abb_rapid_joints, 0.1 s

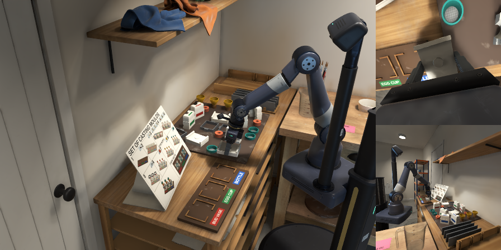R joints -54 30 96 -5 44 21, 335 354 93, 15 11 -98, 59 -81 0, 75. Torso joints 511. Base. Camera -743 1324 1050, 72 -49 -50, -57 -82 -1
MoveAbsJ [-53.6,30.0,96.4,-4.6,43.7,20.9], vmax, fine, tool0;
g_MoveTo 75.4;
Set_torso [511.0];
Set_base [0.0,0.0,0.0];

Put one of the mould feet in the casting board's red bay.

MoveAbsJ [-60.1,32.3,91.8,-2.9,45.6,13.1], vmax, fine, tool0;
g_MoveTo 65.4;
Set_base [0.0,-0.1,0.0];
